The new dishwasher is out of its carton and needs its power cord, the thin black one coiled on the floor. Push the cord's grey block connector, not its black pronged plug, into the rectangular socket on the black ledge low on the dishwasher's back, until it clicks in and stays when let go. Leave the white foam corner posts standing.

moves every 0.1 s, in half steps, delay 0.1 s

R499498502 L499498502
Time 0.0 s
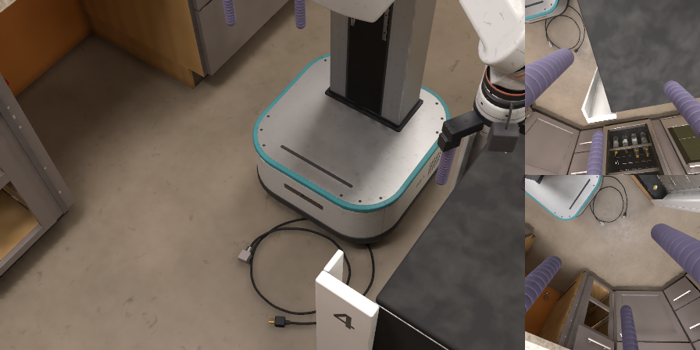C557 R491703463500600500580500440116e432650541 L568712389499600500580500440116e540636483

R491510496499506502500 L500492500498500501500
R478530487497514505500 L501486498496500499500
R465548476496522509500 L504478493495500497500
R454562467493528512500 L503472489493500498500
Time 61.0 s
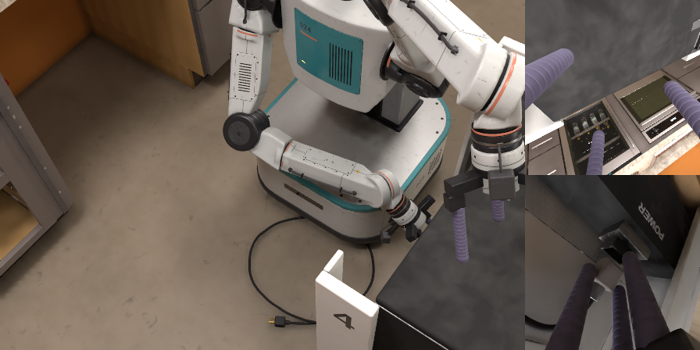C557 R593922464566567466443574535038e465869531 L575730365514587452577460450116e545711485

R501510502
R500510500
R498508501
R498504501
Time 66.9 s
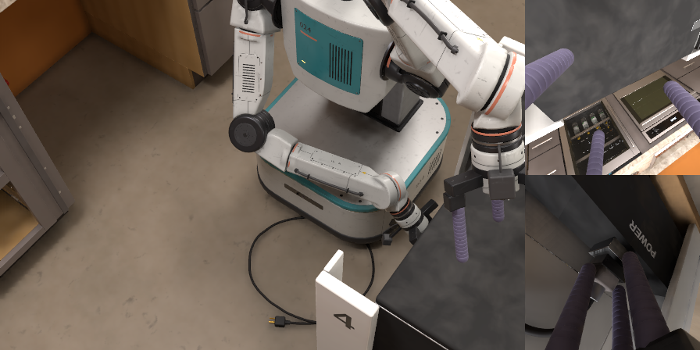C557 R593929464559573465436569535040e468869530 L575730365514587452577460450116e545711485

hold
R496492501
R489474505
R479454508
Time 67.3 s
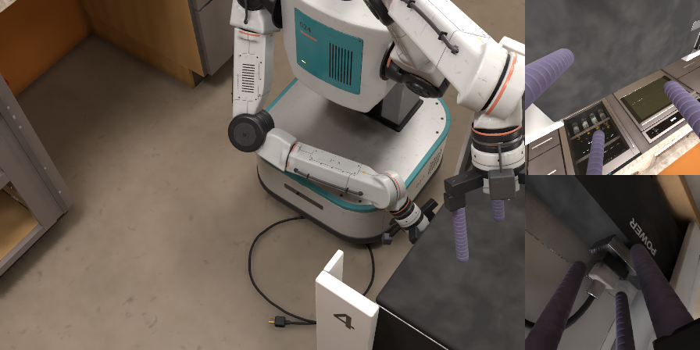C557 R593928465560572465437569535061e468869530 L575730365514587452577460450116e545711485

R468438513
R455434516
R447434519
R442436522
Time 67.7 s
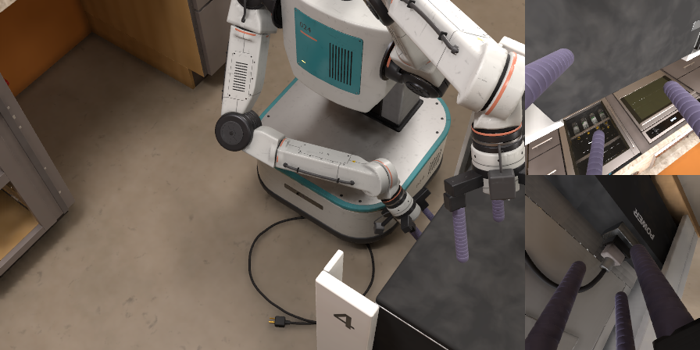C557 R586916467560572465437569535061e458866528 L575730365514587452577460450116e545711485

R440438523
R443444520
R455456516
R470470512
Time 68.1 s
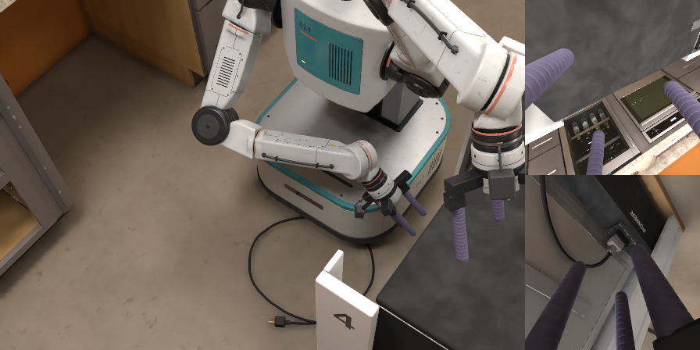C557 R573902472560572465437569535061e443860529 L575730365514587452577460450116e545711485

R487484506
hold
hold
hold
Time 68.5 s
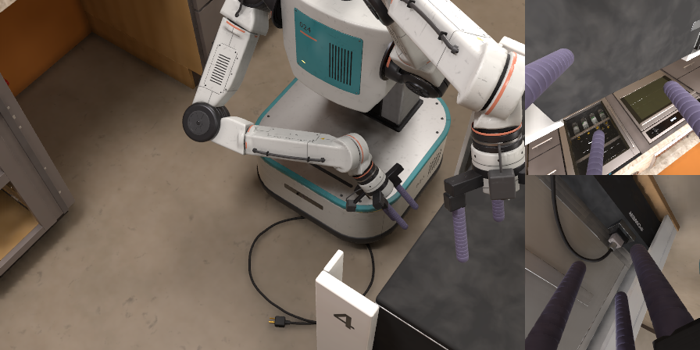C557 R569898473560572465437569535061e439858530 L575730365514587452577460450116e545711485

hold
hold
hold
hold
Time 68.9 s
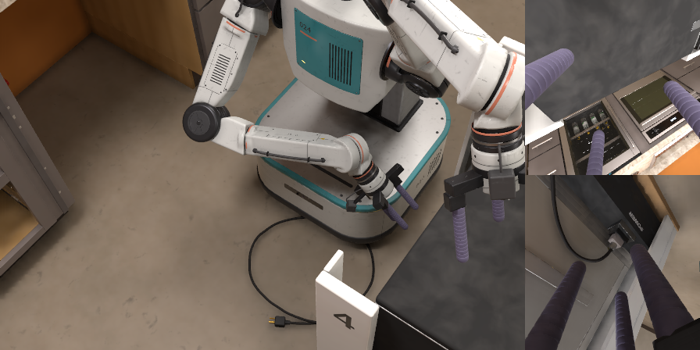C557 R569898473560572465437569535061e439858530 L575730365514587452577460450116e545711485

hold
hold
hold
hold
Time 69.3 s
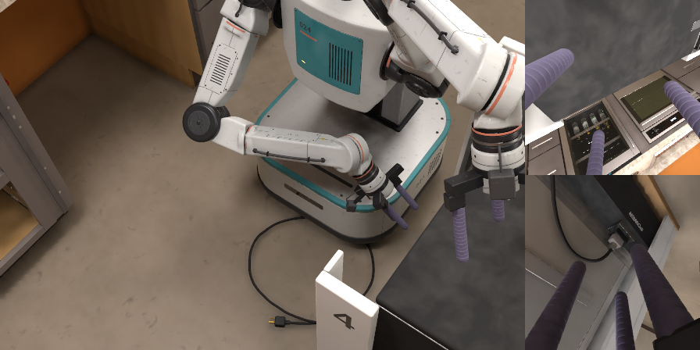C557 R569898473560572465437569535061e439858530 L575730365514587452577460450116e545711485

done
